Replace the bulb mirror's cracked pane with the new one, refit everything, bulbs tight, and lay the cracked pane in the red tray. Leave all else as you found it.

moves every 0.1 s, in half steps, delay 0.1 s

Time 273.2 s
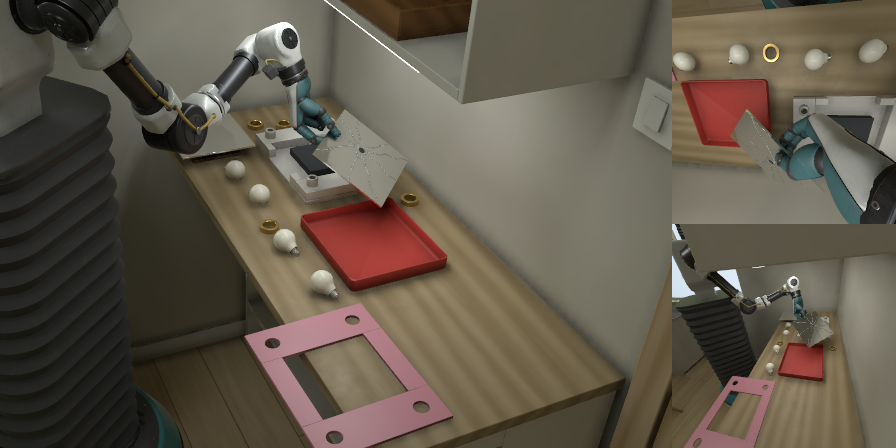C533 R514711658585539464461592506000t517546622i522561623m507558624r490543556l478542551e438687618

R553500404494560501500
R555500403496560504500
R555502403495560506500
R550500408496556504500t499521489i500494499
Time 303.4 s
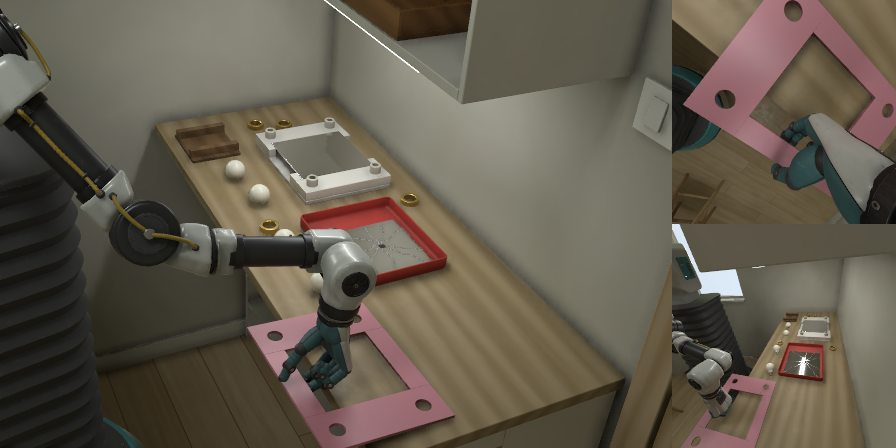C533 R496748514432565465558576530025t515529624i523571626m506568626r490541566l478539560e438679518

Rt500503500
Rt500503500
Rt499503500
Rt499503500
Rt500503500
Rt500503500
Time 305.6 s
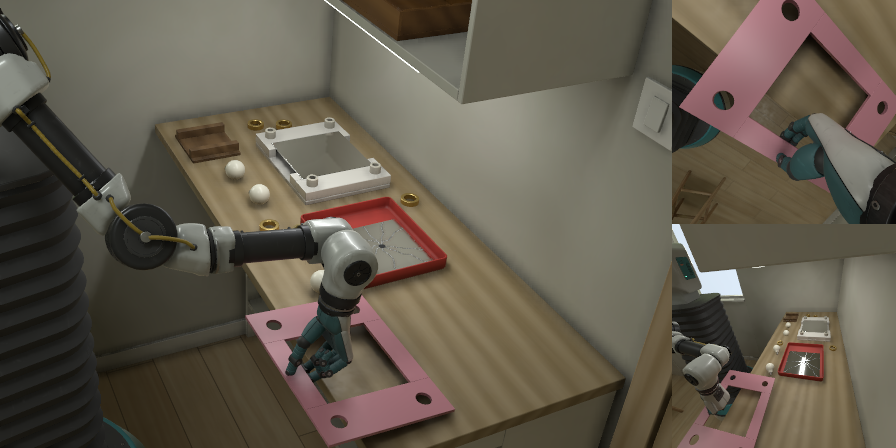C533 R496739514432564464557576530007t515546622i524568625m506566625r490540559l479540554e437679513

R498446502r500501498l500501498
R498466500
hold
Rr499501499l500501499
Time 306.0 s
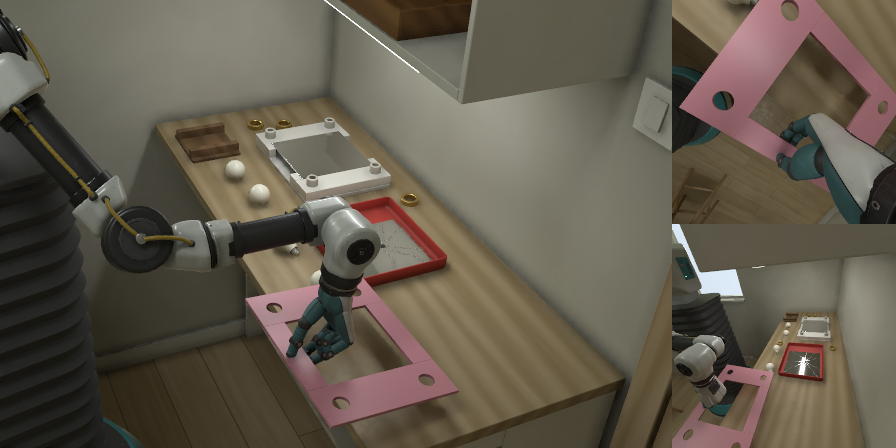C533 R496732514432564465557577530007t515546622i524568625m506566625r490541557l478541552e437677510

hold
R498494504500504498500
R489488511500516498500i498489497m500490496r500501499
R480482522500530498500
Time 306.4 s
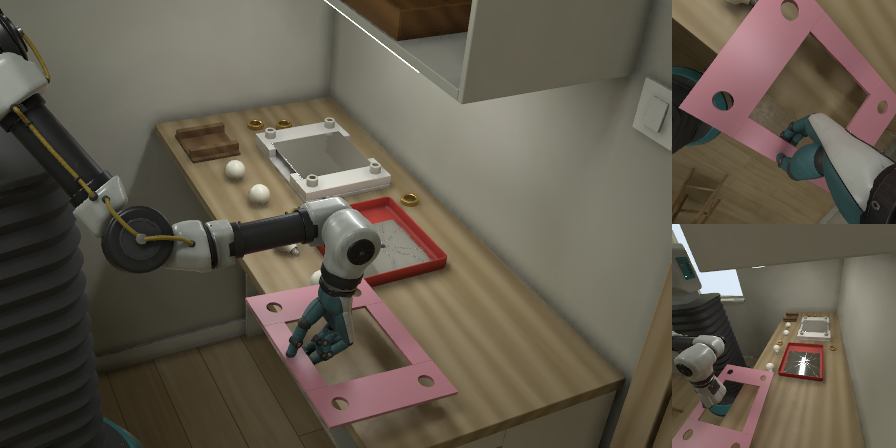C533 R495732515431564467558577527006t515546622i524568625m506566625r490542557l478542551e437677510

R472478526500538498500
R469478529498540498500
R469478529498540498500
R471476530498540498500
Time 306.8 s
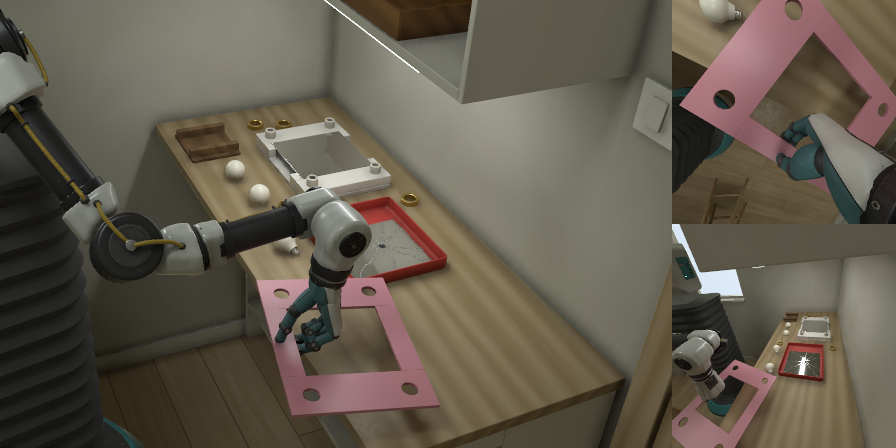C533 R490729521425564485563577511006t515545622i523568625m506566625r490543556l478542551e433677503

R471478530500540498500
R469478527498542500500
R469478529498542500500t502512495i499490498
R471476528498542500500
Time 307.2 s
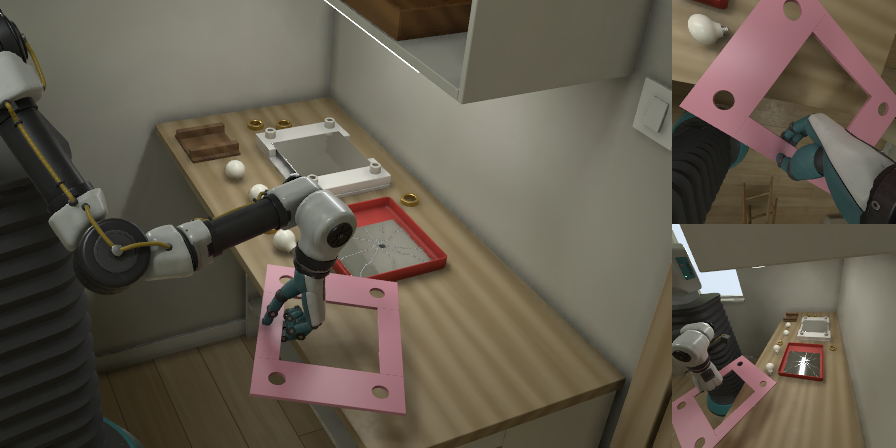C533 R484725527423564505563577492006t515545622i523568625m506566625r490543556l478542551e430675496

R471478530498540498500
R471480528498538500500
R480484518500526500500
R491490507
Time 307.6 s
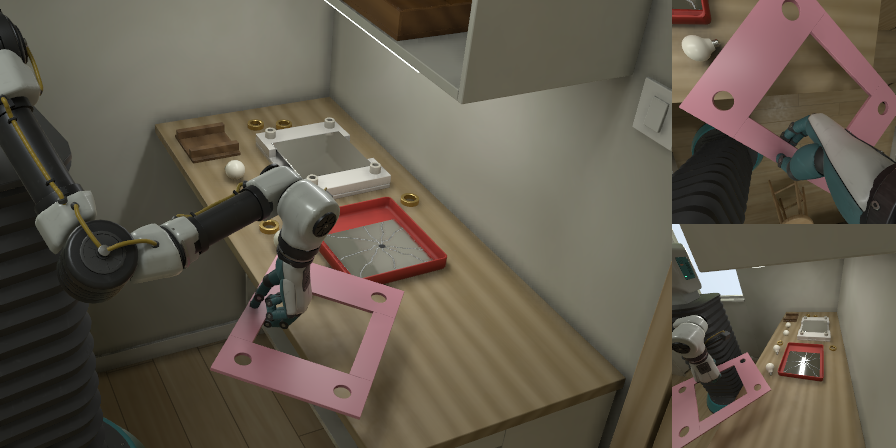C533 R479722533426563522559577477006t515545622i523568625m506566625r490543556l478542551e428671488

hold
R500496502
R500496502498500498500
hold
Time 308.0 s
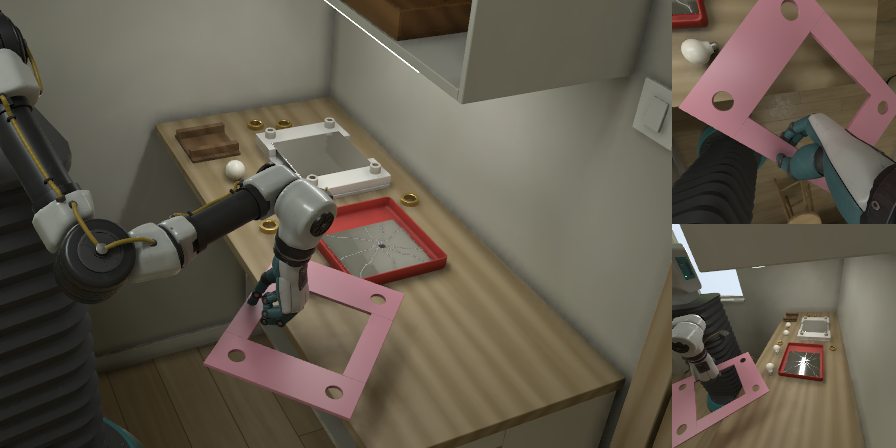C533 R479722533426563524558578476006t515545622i523568625m506566625r490543556l478542551e428671488

hold
hold
B501501503
B506502510
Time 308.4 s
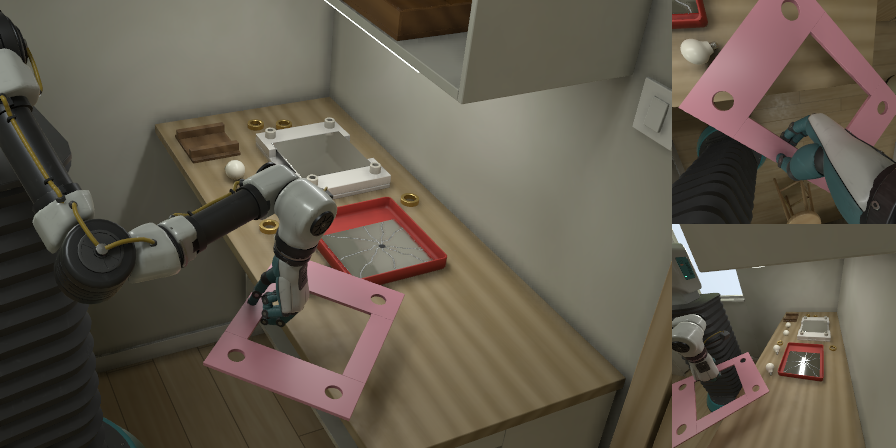C533 R479722533426563523558578476006t515545622i523568625m506566625r490543556l478542551e428671488

B513504522
B520507535
Rt503511495m499490495 B526510547
B531513556
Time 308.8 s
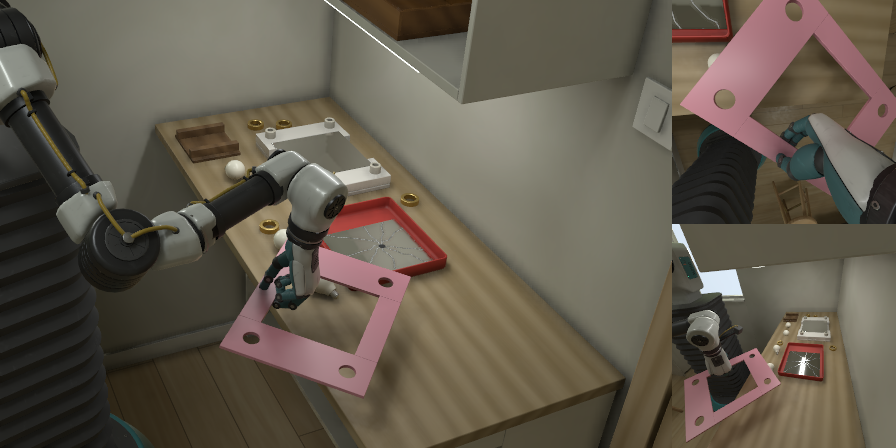C533 R486722551424563517560578482007t515545622i523568625m506566625r490543556l478542551e440672502

B536515564
B540517572
B542518576
R498496500498498496500 B545519581
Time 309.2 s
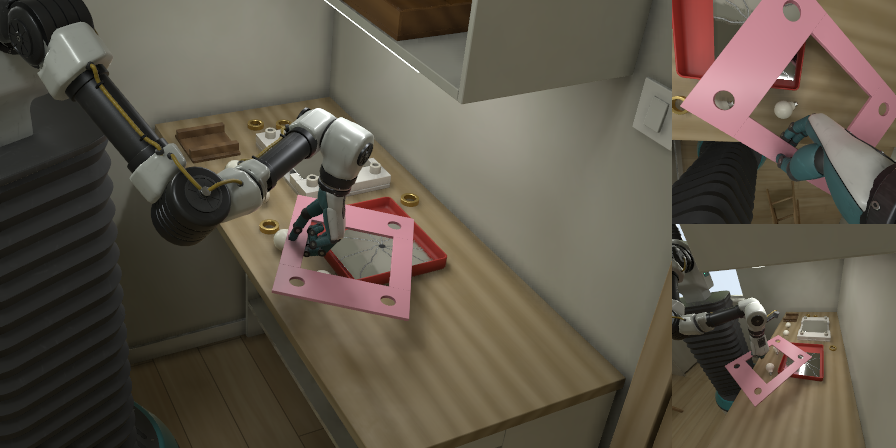C533 R495722593422563501563578494007t515545622i523568625m506566625r490543556l478542551e460671535

B545519582
B545520583
B543519580
R496494500 B542518576
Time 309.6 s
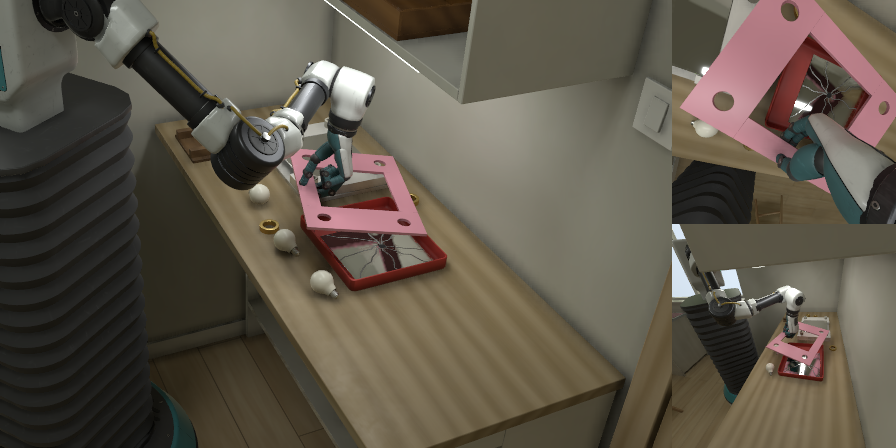C533 R496722643425563482563577509007t515545622i523567625m506566625r490543556l478542551e474671578

R496494498500502498500 B539516570
B534514561
B529512553
R498494496 B523509542
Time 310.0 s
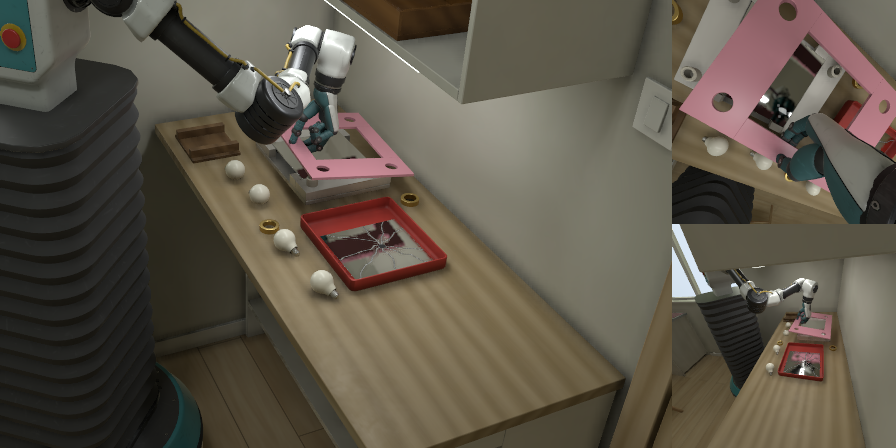C533 R487722681429563469560577520007t515545622i523567625m506566625r490543556l478542551e478671613

B517506530
B510504519
hold
hold
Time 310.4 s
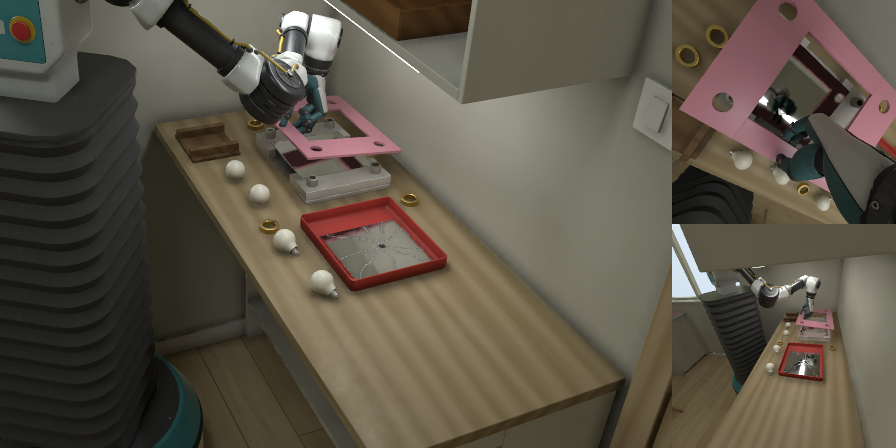C533 R483722694431563465559577523007t515545622i523567625m506566625r490543556l478542551e478671625

hold
hold
hold
R493514509500498498500
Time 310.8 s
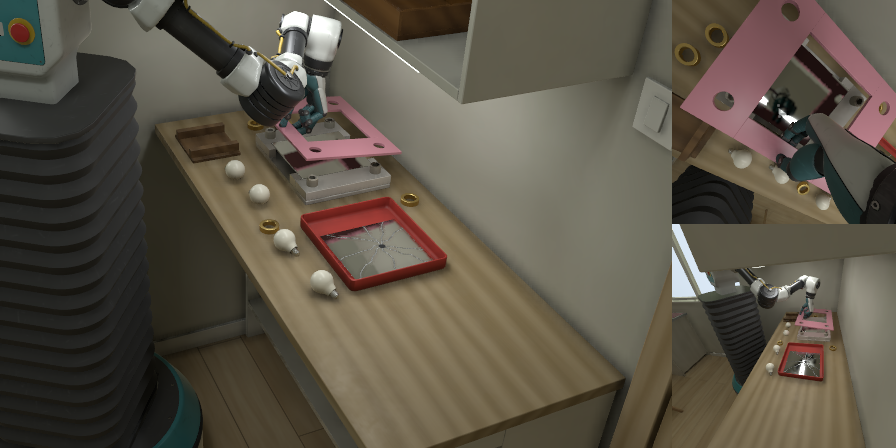C533 R483722693431563465559577523007t515545622i523567625m506566625r490543556l478542551e478671625

R491530513t503511496i499490497
R489540509
R494532503
R498518500
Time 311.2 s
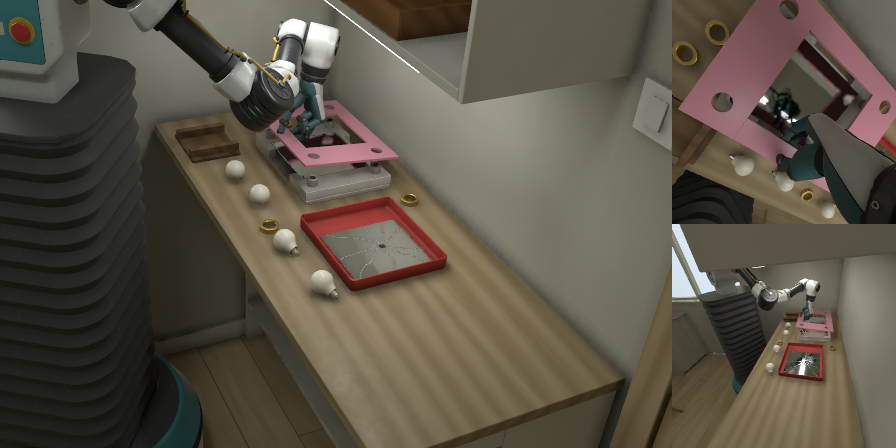C533 R482729694431563464559577524006t515544622i523567625m506565624r490543556l478542551e472677628

R500504500502498498500
hold
hold
hold
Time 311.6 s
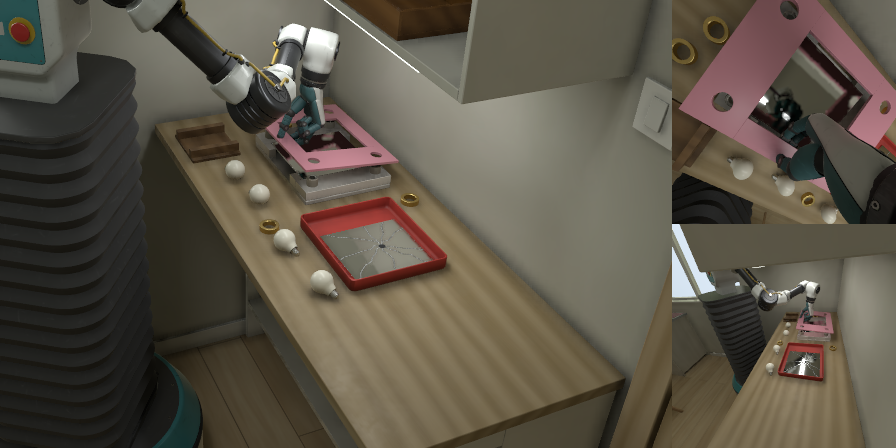C533 R482730694431563464558578525006t515544622i523566625m506565624r490543556l478542551e472678629

R500502498500502500500
R500506496
R500506496502502500500
hold
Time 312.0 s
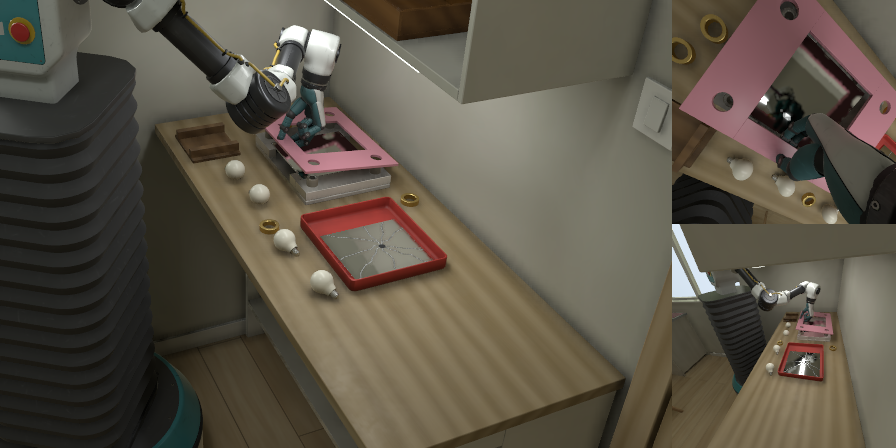C533 R482731694430562464558578524006t515544622i523566625m506565624r490543556l478542551e472678629

hold
R498496500500500498500
hold
hold
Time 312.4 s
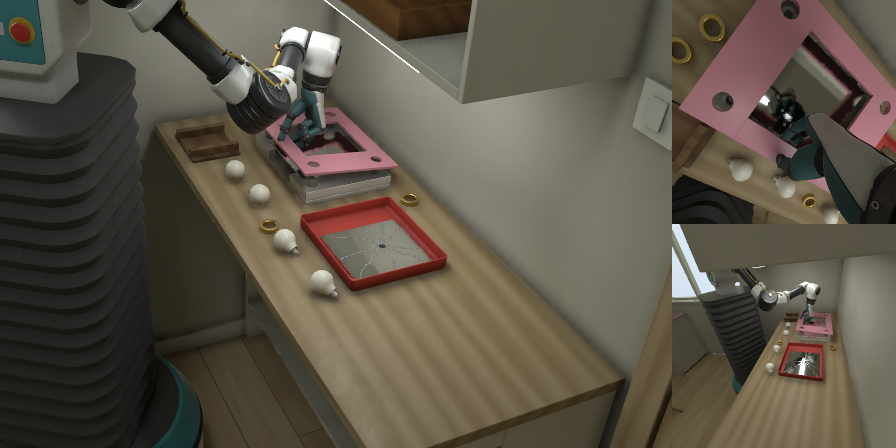C533 R482732694430562465557578524006t515544622i523566625m506565624r490543556l478542551e472678628

R498502502
R498508500500500500500
R498512500
R498510500500500498500
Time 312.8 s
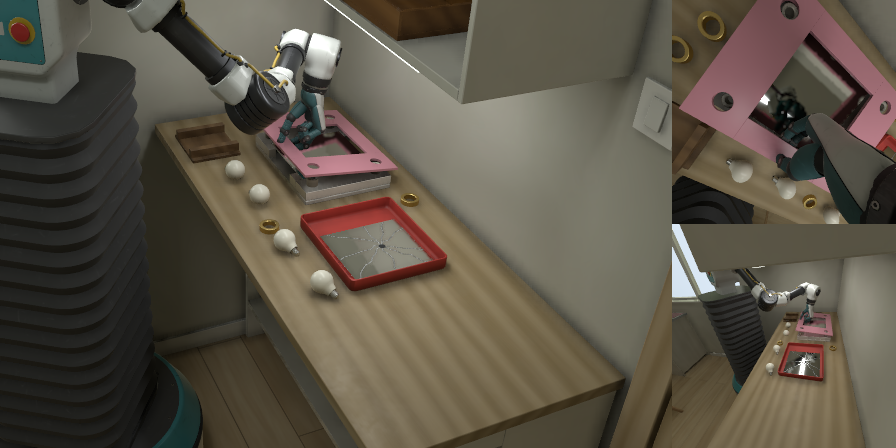C533 R482733694429561464557579523006t515544622i523566625m506565624r490543556l478542551e471679629

R498506498
hold
R500498496
R500498500
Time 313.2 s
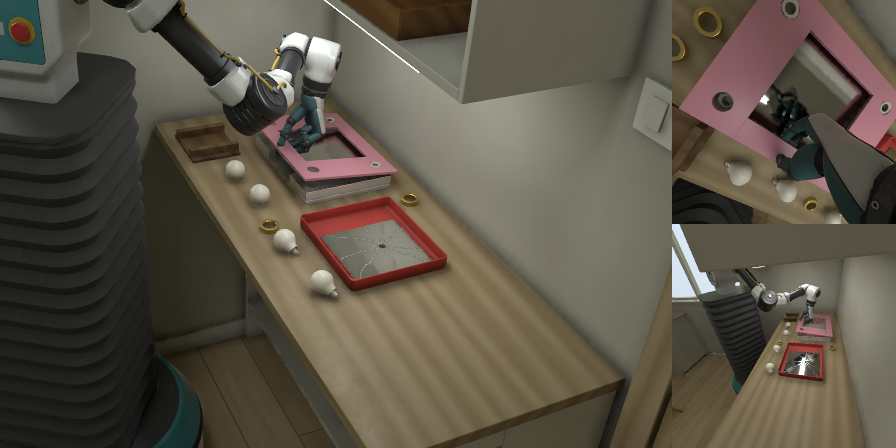C533 R483735693430562464557579524006t515544622i523566625m506565624r490543556l478542551e470680629

R502498502
R499498506
R498498504500500498500
R498498504
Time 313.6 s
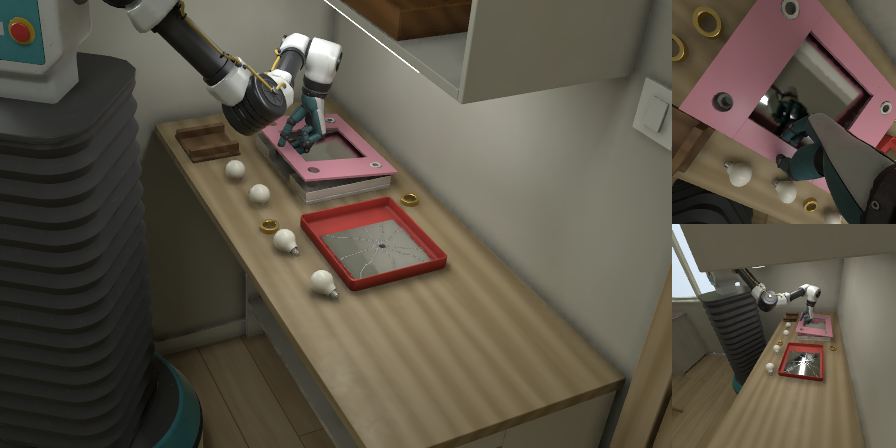C533 R483735694430561464557579523006t515544623i523566625m506565624r490543556l478542551e470680630

R496496502
R494496501
R494498499500500500500
R496500498
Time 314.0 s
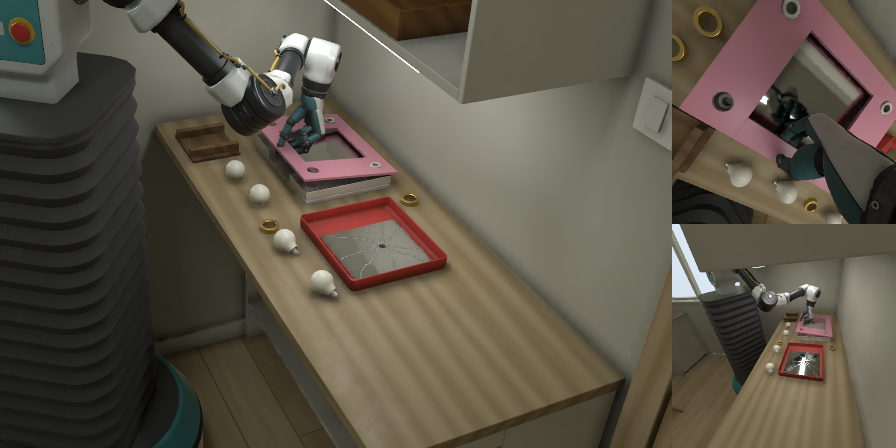C533 R482736694430561464557579523006t515545622i523566624m506565624r490543556l478542551e469680630

R498502498
R498504500
hold
hold
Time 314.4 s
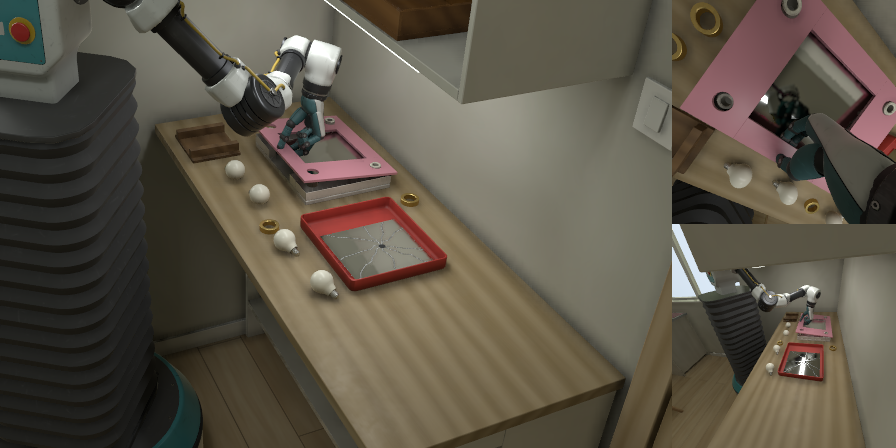C533 R482737694429561464556579523006t515545622i523566624m506565624r490543556l478542551e469681631

hold
R498498500504498496500t502509497i499492498m500491496
R498500498507498495500t502506498i499495499m500494497
R498500498509498495500t501502499i500498499m500498499
R498500498511498493500t500499500i500501500m500501500
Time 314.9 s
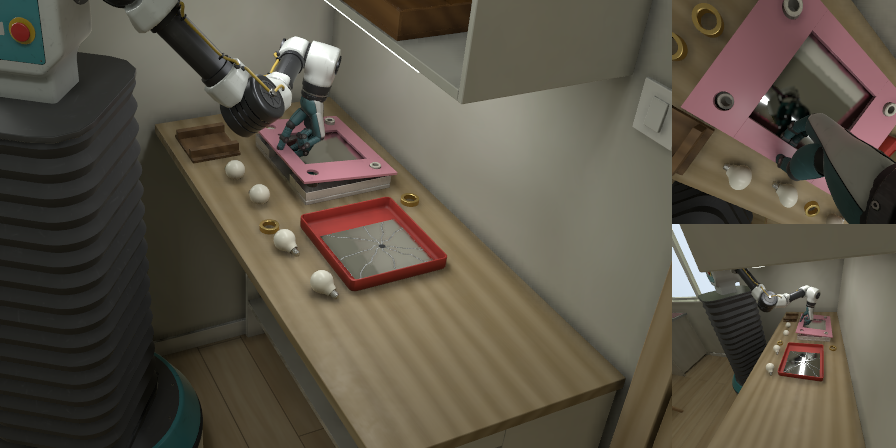C533 R482738694430563465557578525007t515544623i523567625m506565624r490543556l478542551e469681629

R494500495512498483500t500497500i500502500m500503500
R490502495514498475500t500499500i500499500m500501500
R487502493515500471500t500497500i500500499m500502499
R488500495515500471500t500490501i500503500m500505500r500500501l500500501
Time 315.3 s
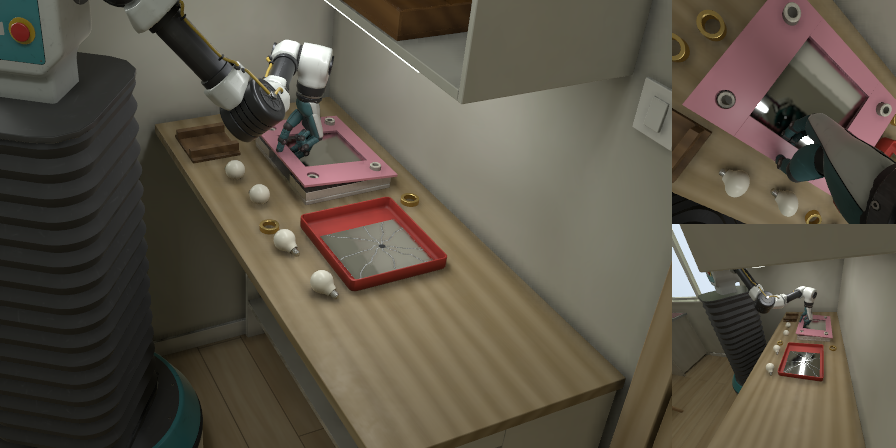C533 R482739693438572469565569532012t515543622i524572625m506569625r490543556l478542551e469681621

R496498500510500477500t500477502i500507500m500510500r500500503l501498503
R508496505507500485500t500476501i500507500m500509500r500499503l500499503
R511496507505500492500t500478500i500509500m500505500r500498507l501498505
R513496507502500496500t500493500i500509500m500503500l500499503
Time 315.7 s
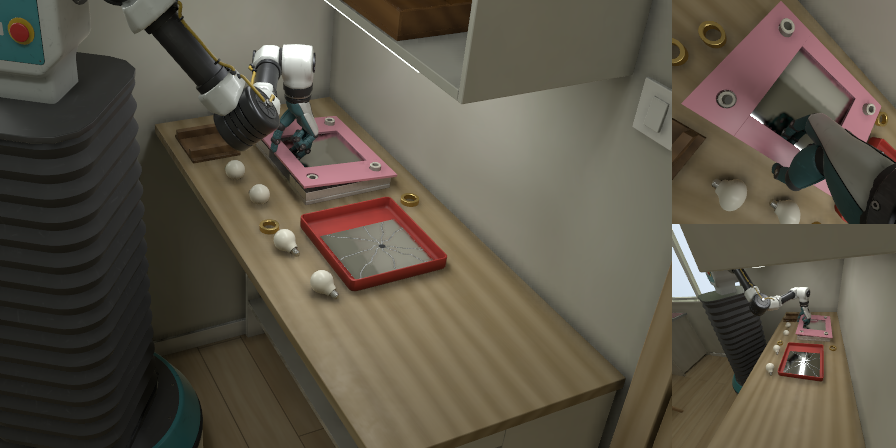C533 R482739693449582475574557536041t515521624i524577625m506578625r490542559l478540554e468681617

R511496507500500496500t500501501i500508500m500501501r500500504l500500503
R509498507500500496500i500508500r500500502l500500502
Rm500496500r500500502
R500500500t500502500m500494500
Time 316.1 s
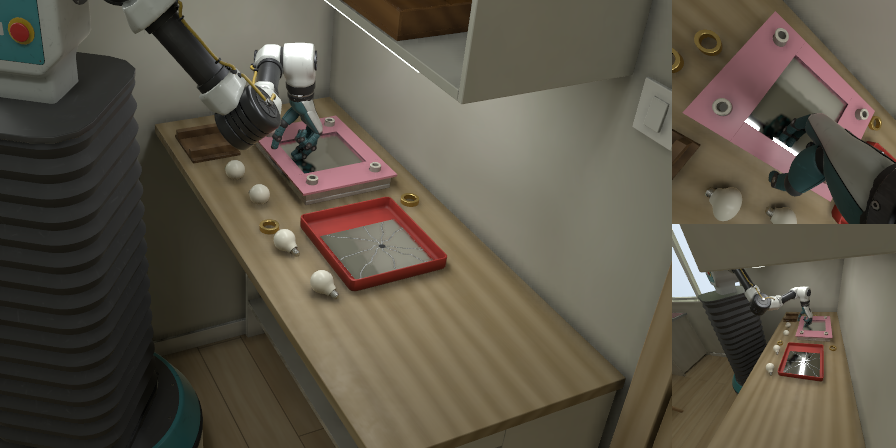C533 R485739695451584475575555537046t515519625i523581625m506579626r490541564l478540558e468681618

Rl500500501
R500500500i501506501
hold
R498494500503500494500i501497501
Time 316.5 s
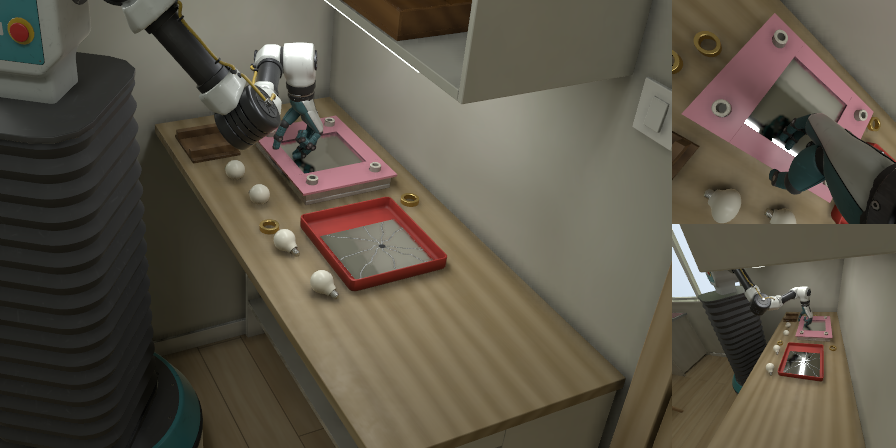C533 R485739695451584475575555537042t515520625i523581625m506574625r490541566l478540559e468681618

R498486500510500481500i501496500
R496478498515500469500t500501500m500499500l501499501
R496472498517500465500i500495500
R496470498517502465500t500502500i500495500m500498500
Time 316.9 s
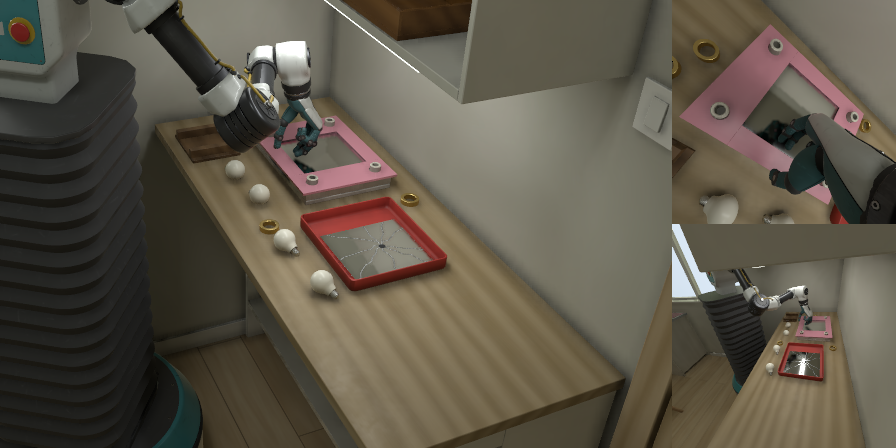C533 R485736695463591482582541541040t515520624i524577625m506573625r490540566l479539559e466681612

R500472498517502465500t500501500i500499500m500499500
R519478492513508469500t500499500i500498500m500501500
R550486480508516477500t500499500
R579494469505526486500t500498500i499500500m500503500
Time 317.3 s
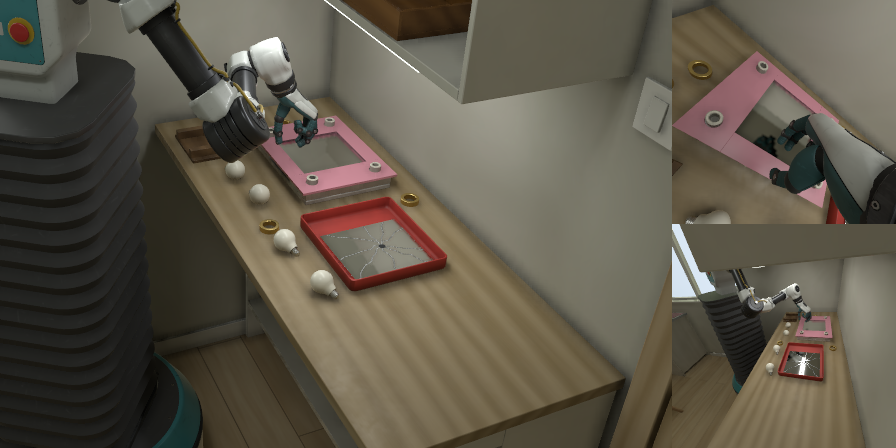C533 R488732694483598493590518540037t515521625i524574626m506573625r490540566l479539560e465680606

R596498462503532490500i500501500
R602498459503534492500t500497500i500503500m500503500
R604500459501536492500i500502500
R602502459501534494500t500497500i500503500m500502500
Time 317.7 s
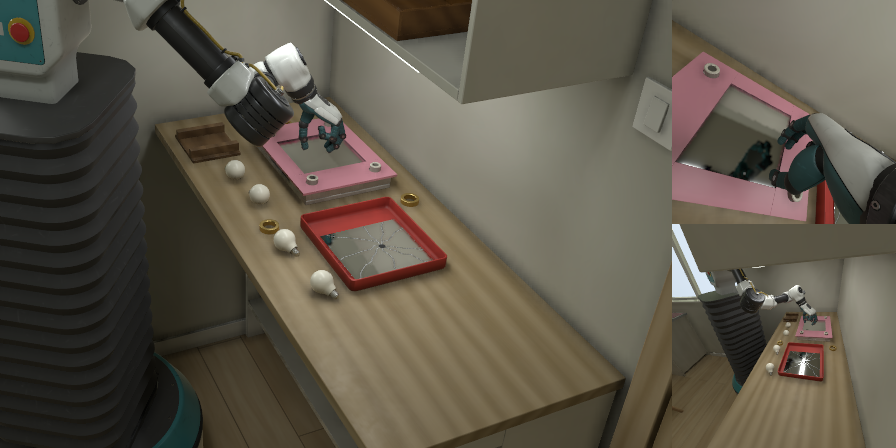C533 R507732687489599498597511521042t515519625i524575626m506576625r490540566l479539560e479664603

R600508461501534494500
R600512461501534492500t500497500i500503500m500503500
R600518461499534492500m500502500
R598522461499534492500t500497500i500503500m500503500
